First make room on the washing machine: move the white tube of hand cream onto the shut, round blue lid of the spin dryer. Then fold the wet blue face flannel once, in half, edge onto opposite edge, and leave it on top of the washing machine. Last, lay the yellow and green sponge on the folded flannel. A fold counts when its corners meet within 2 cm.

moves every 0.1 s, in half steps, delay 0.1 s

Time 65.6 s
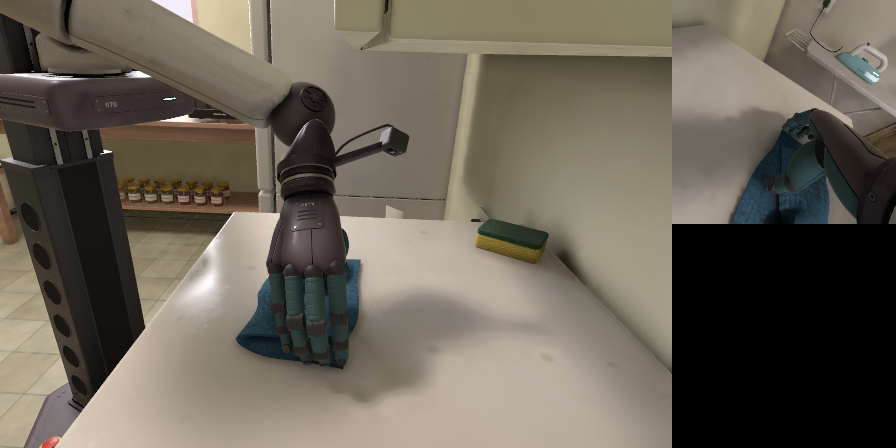C524 R505568342516599494496495400080t515500624i521595626m504596625r488596621l472596606e416480363

R495480498500500500500t500514500i500490500m500488500r500488500l500481503
R485472489511496505500t500513501i500490500m500488500r500488500
R476470485522490510500t500510500i500490500m500488500r500488500
R468474479533484515500t500502500i500490500m500493500r500495500e456490491
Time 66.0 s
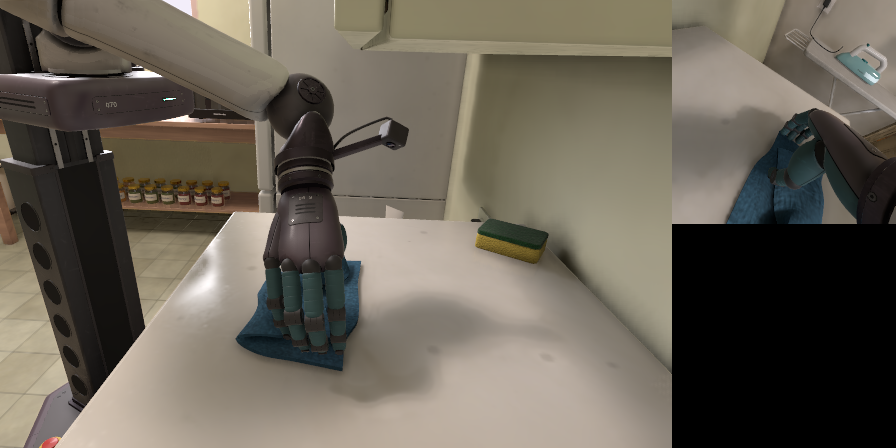C524 R503565340514599499498499400051t515515625i521582626m504581626r488581622l472578609e413478362

R463478475537480515500t500502500i500496500m500495500r500495500
R461484474539480515500t500499500m500499500r500497500
R461490474539480515500t501509499i500496499m500497499
R462498477536480514500t500503500i500496500m500498500
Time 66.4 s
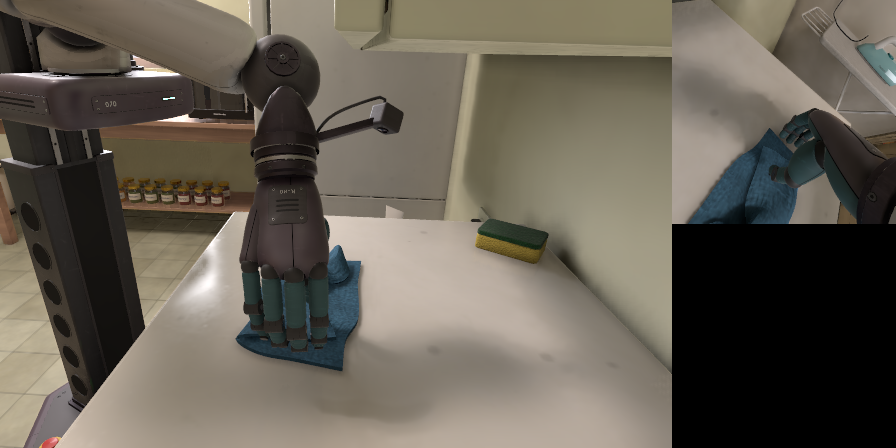C524 R496562337504598520507520402043t515518624i521577626m504576625r488576622l472577609e406477361

R466500478532482512500t500510498i500493499m500496499
R472502483525486509500t499498500i501500500m500499500
R481502489516492507500i500501500
R489502495509496504500t500495501
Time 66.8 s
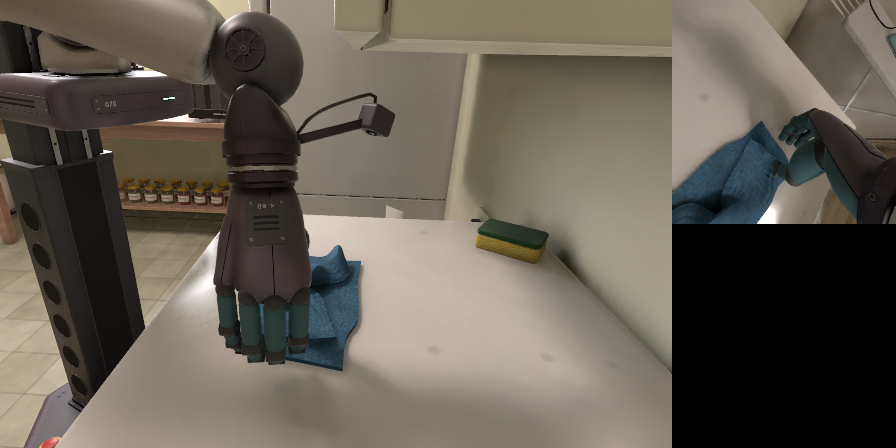C524 R492562334496594535514535408037t515522624i521573625m504574625r488575622l472577609e403480360

R494500499
hold
Rm500501500
hold
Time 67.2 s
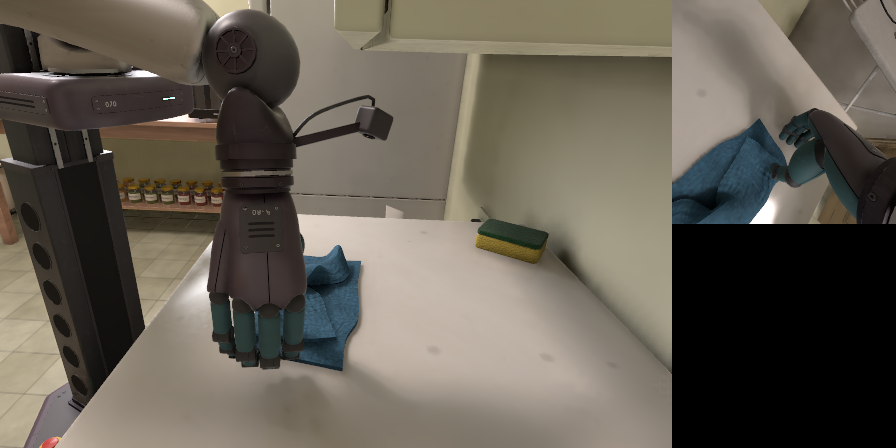C524 R491562334495593537514537408040t515519624i521574625m504575625r488575622l472577609e403480360

hold
R493502506504498500500
R484506511509498500500
R473514516515496500500
R464518521520494500500
R471514522
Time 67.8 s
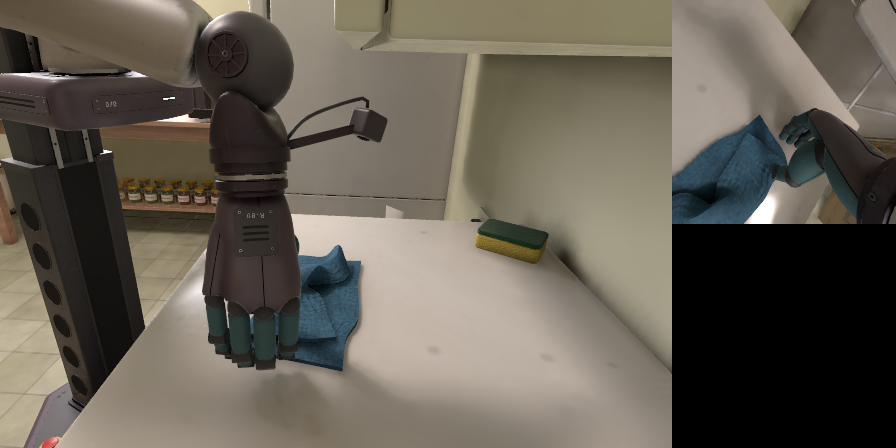C524 R489564336494591542515542411040t515519624i521574625m504575625r488575622l472577609e400482360

R481508522511498500500
R492502523
R498500523504500502500
R500500524
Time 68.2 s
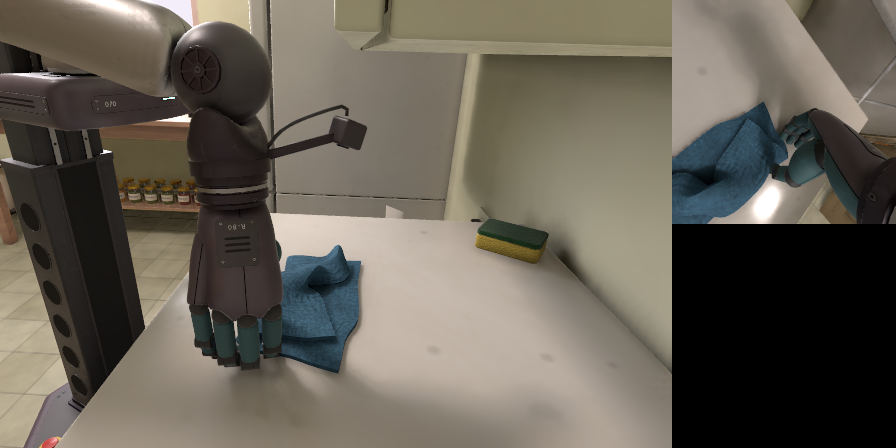C524 R485565339493588547517547413040t515519624i521574625m504575625r488575622l472577609e398483359

R503498523
R503498523
R505498522i501500500
R509496519
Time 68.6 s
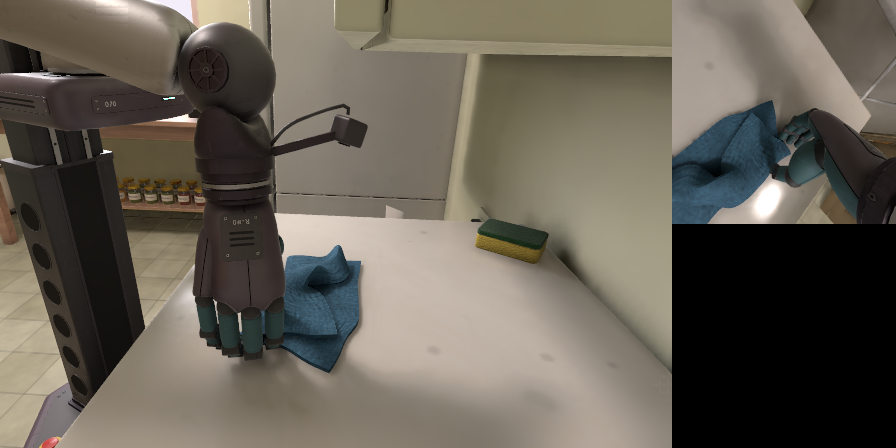C524 R486565342493588547516548414040t515519624i521574625m504575625r488575622l472577609e398482360

R512496516
R515494511
R512496508
hold
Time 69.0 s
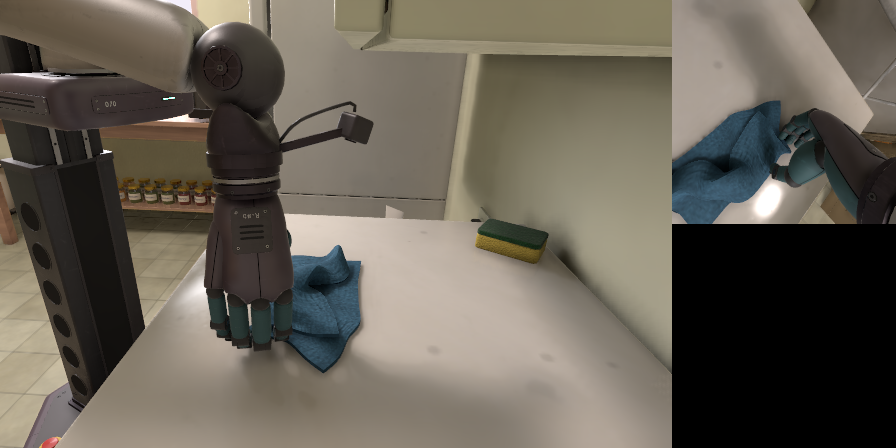C524 R488565345493588547517548414040t515519624i521575625m504575625r488575622l472577609e400482360

hold
hold
R500498500494502499500t500505500i500495500m500496500r500495500l500495500
R503498499486504498500
R507498499471506496500t500501500i499500500m500501500r500494500l500494500
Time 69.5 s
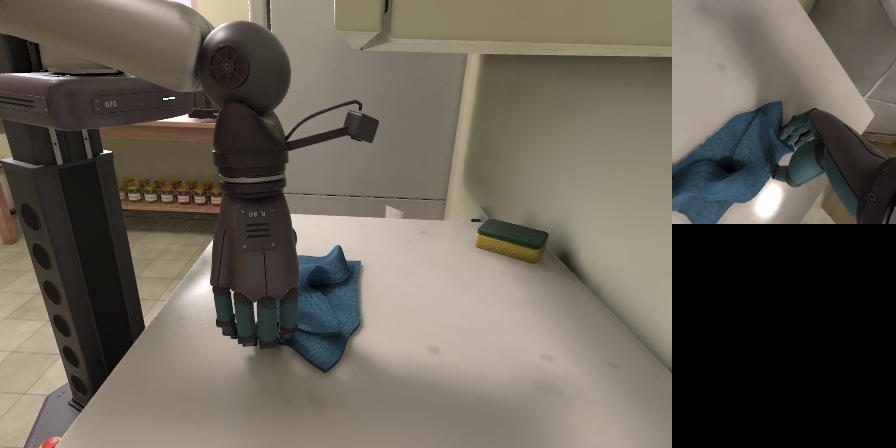C524 R488565345493588546516547413036t515522624i521572625m504573625r488573622l472575609e401481360

R509500500463508494500t501509498i499496499m500498499r500495500l500495500e505478502
R511504505457510494500t500499500i500499500m500501500r500499500l500499500
R513506506455510493500t500507499i500495500m500497500r500498500l501498500
R513508510453510492500t501513497i500493499m500496500r500498500l501498500
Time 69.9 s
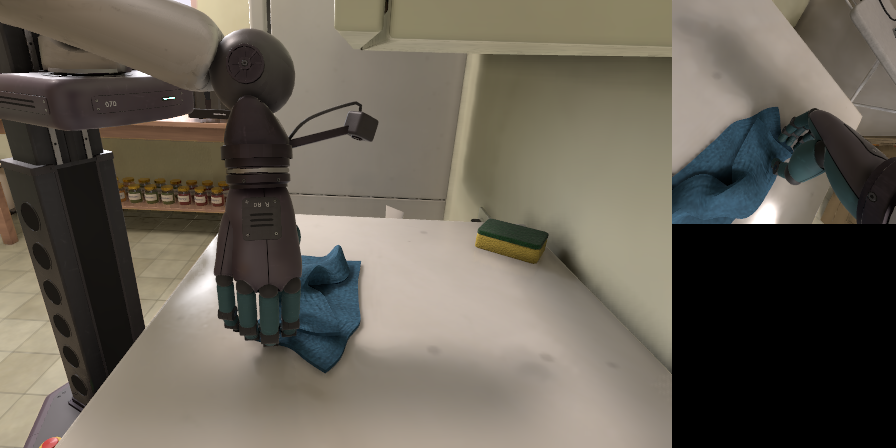C524 R490565344497596528513529405030t515526624i521569625m504572625r488568622l472570609e402477360

R512508512453508492500t501516496i500491498m500495499r500497500l500497500
R510506511461506494500t500492502i500504501m500500501r500504500l500504500
R507504510471504496500t499484503i500507501m500502501
Rt499482503i500507501r500504500l500504500
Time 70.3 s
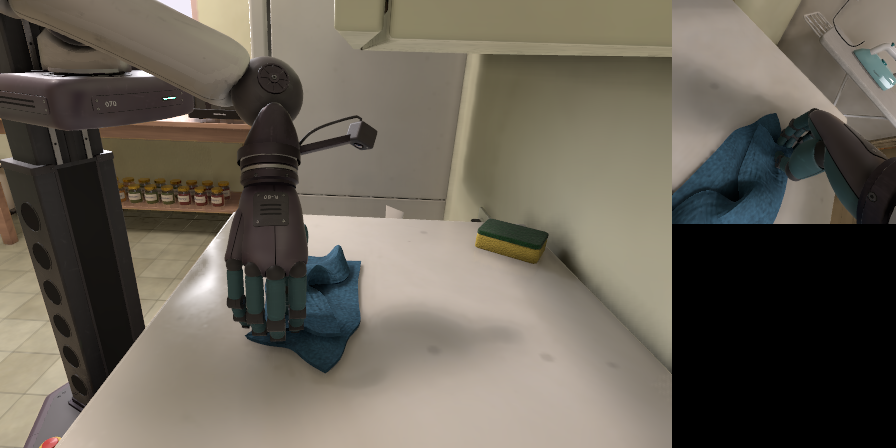C524 R492567344502600505509505401020t516532623i521566625m504569625r488568622l472570609e407475361

Rt499488501i500502500
R498500504
hold
Rt500498500
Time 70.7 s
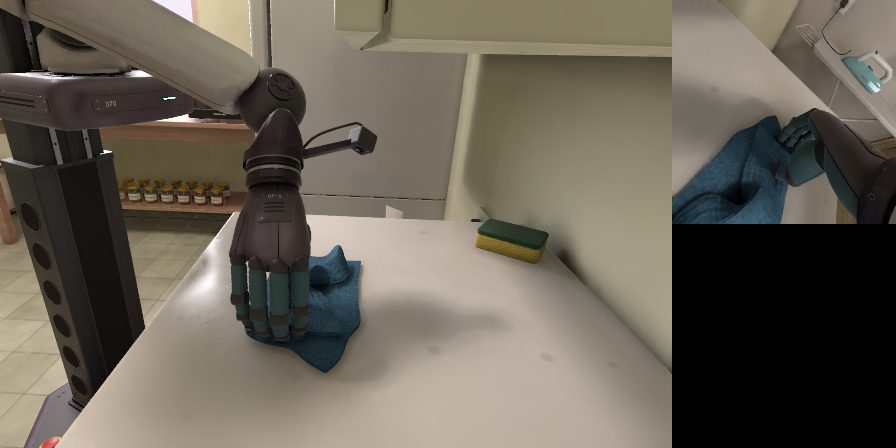C524 R493567344502600500509500400036t515519625i521570625m504570625r488571622l472572609e408475362

Rt500499500
R498500504502500501500t500505500i500495500m500495500r500495500l500495500
R499502508508500501500t500506500
R498502510511500500500t500506500i500495500m500495500r500495500l500495500
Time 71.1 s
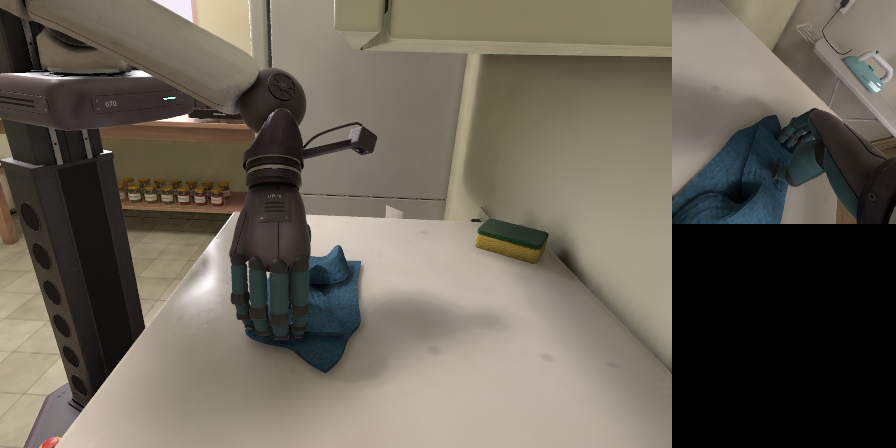C524 R493567345502600501509501400030t515522625i521566625m504566625r488567622l472569609e408475362

R498502510t500507500i500495500m500495500r500495500l500495500
R498502510506500501500t500506500i500494500m500495500r500495500l500495500
R497502512t500507500i500493500m500494500r500495500l500494500
R497502512504500502500t500508499i500492499m500494499r500495500l500494500
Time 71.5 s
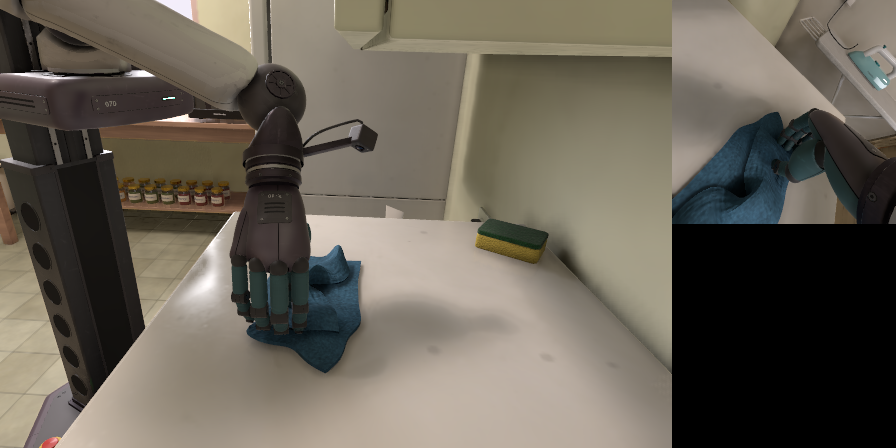C524 R493567346502600506509506401021t515527625i521564627m504561626r488561622l472562609e408475361

R499502513t500508499i500497499m500493499r500495500l500494500
R499502513504500500500t500509499m500493499r500495500l500494500
R499502513i500498499m500493499r500495500l500494500
Rt500508499m500497499r500495500l500494500
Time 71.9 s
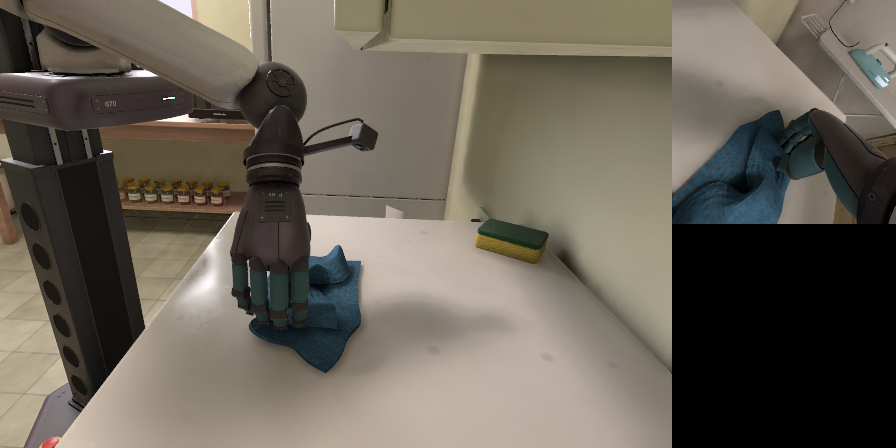C524 R492567347502600507508507401014t515532625i521564626m504558627r488555622l472555610e407475361

Rt501507498i500494499m500496498r500497500l501499500
R499502506502500501500t501512496i499491498m500494497
Rt502517494i499488496m501492496
hold
